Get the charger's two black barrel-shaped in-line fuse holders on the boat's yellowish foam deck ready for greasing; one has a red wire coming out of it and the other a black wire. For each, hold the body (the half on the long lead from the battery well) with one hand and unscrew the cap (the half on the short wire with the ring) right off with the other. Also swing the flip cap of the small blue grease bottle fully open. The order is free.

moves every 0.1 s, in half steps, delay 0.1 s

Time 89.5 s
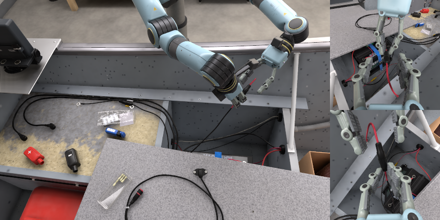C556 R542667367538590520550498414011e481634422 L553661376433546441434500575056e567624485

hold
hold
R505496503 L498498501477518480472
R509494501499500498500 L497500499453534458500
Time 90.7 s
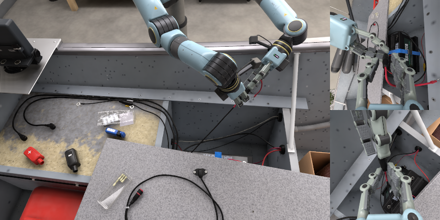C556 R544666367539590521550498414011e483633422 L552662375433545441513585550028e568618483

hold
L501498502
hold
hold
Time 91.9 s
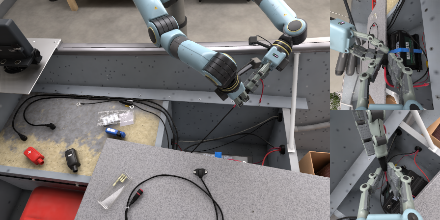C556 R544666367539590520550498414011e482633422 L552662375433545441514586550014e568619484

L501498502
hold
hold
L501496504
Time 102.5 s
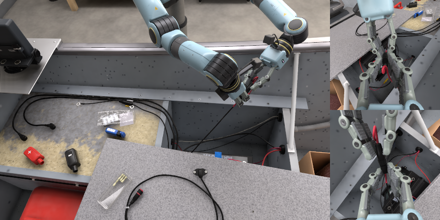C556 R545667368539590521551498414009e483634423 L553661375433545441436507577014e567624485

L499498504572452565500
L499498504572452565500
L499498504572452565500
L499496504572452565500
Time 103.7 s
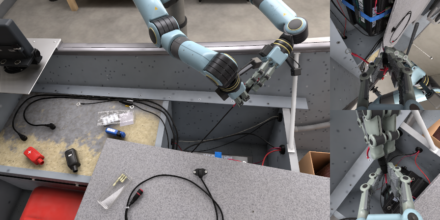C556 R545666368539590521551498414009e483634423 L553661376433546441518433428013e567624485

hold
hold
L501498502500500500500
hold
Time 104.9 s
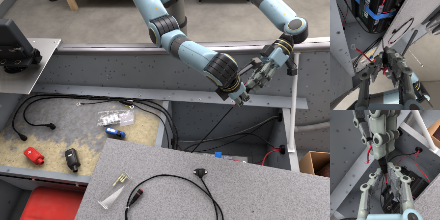C556 R545666367539590521551498414009e483634423 L553661376433546441522437426013e567623485

hold
hold
hold
L499498503491508490500
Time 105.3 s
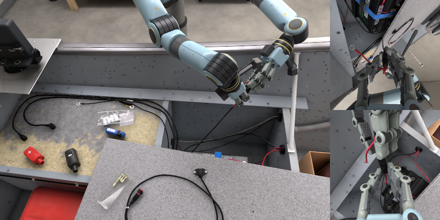C556 R545666367539590521550498414009e483634423 L553661376433546441522437426027e567623485

L499496504464526467500
L499496504438542446500
L501498502429548437500
L500498500429550437500
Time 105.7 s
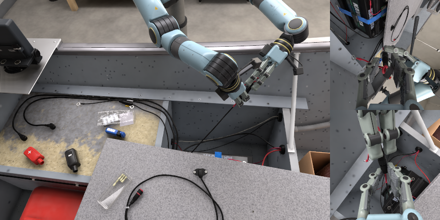C556 R545666367539590521550498414009e483634423 L553661376433545441480413456027e567625485

L498500501429550437500
L501498502428548435500
L501500502428548435500
L500498500428550435500
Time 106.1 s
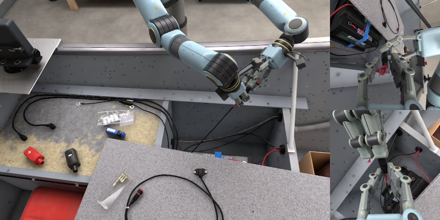C556 R545666367539590521550498414009e483634423 L553661376433545441434427518026e567624485

L500498500428550435500
L499498503429550437500
L499500503429550437500
L501498502429548437500
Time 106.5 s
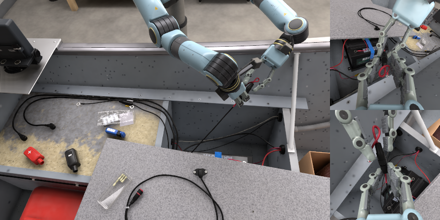C556 R545666367539590521550498414009e483634423 L553661376433546441430486570027e568622484

L501498502428548435500
L499500503428550435500
L498498501428550435500
L500498500429550437500
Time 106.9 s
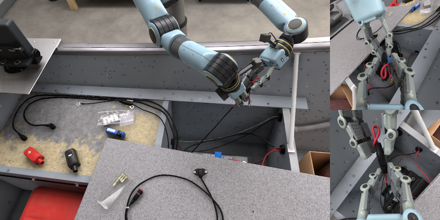C556 R545666367539590521550498414009e483634423 L553661376433546441468554578026e567624485

L499498503429550437500
L501498502438544444500
L499500503464524467500
L501498502488508489500
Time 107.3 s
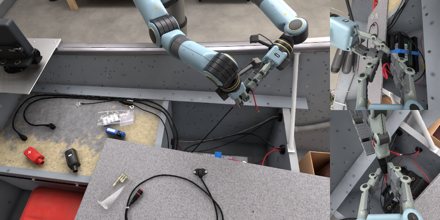C556 R545666367539590521550498414009e483634423 L553661375433545441514585550026e567623484

L499500503
hold
hold
hold
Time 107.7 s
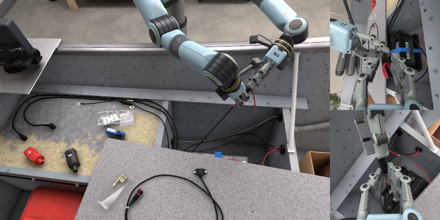C556 R545666367539590521550498414009e483634423 L553661376433545442515586549027e568622484

L501498502500500500473
hold
hold
hold
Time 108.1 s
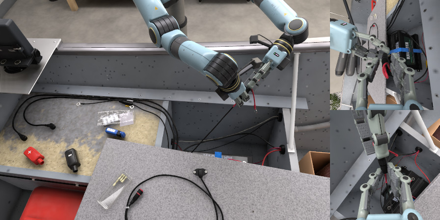C556 R545666367539590521550498414009e483634423 L553661376433545442515586550027e568622484

hold
hold
hold
hold
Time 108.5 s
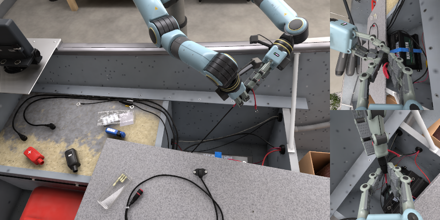C556 R545666367539590521550498414009e483634423 L553661376433545442515586550014e568622484

hold
hold
L501498502513490513500
L501498502541470537500
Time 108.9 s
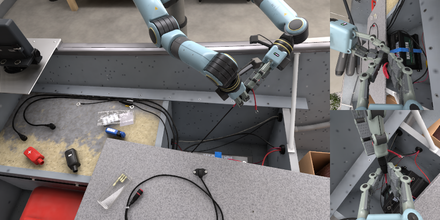C556 R545666367539590521550498414009e483634423 L553661376433545441510584553014e568622484

L501498502562456556500
L501498502569452564500
L501498504572452565500
L501498504572452565500
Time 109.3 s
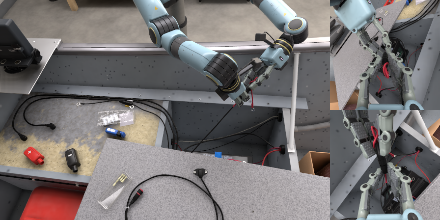C556 R545666368539590521550498414009e483634423 L553661375433545441457541580014e568622484

L499500504571452563500
L499500504572452565500
L500498506572452565500
L499498504573452564500
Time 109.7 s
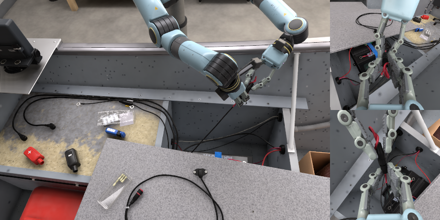C556 R545666368539590521551498414009e483634423 L553661375433545441426472562014e567624485

L499498504572452565500
L500498506572452565500
L500498506572452565500
L499496504572452565500
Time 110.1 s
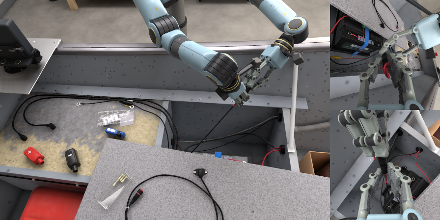C556 R545666368539590521551498414009e483634423 L553661376433545441441419505014e567624485

L499496504572452565500
L499498504572452565500
L499498504572452565500
L499498503572452565500
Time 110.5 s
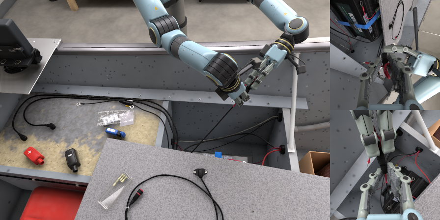C556 R545666367539590521550498414009e483634422 L553661376433545441492417445014e567624485

L501496502556460551500
L501496502530478526500
hold
hold
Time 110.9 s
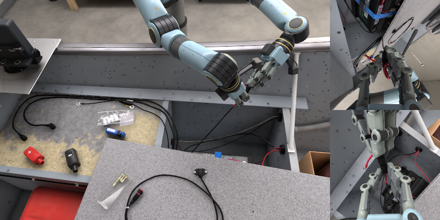C556 R545666367539590521550498414009e483634422 L553660376433545441522436426014e567625485

hold
hold
R489506493
R475512483499498498500
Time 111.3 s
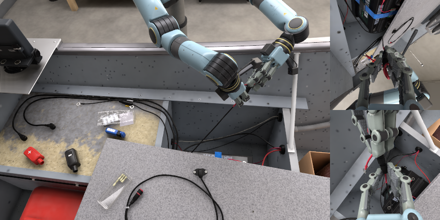C556 R544667367539590521551498414009e482634422 L553660376433545441522436426014e567625485

R456514474496490495500
R436512472494480489500
R412500474489464480500
R394490478483450474500 L498498501494504496500
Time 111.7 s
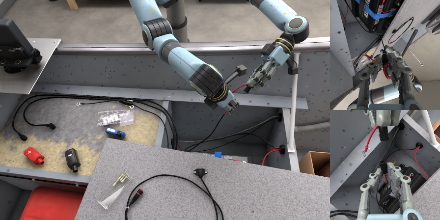C556 R531669361543587523563489423009e473635419 L553661376433545441522436426014e567625485

R383484483478444471500 L499498503472520473500
R377486485472444471500 L501500502446538450500
R373488491467444475500 L500500500435546441500
R372488495462444481500 L500498500432546438500
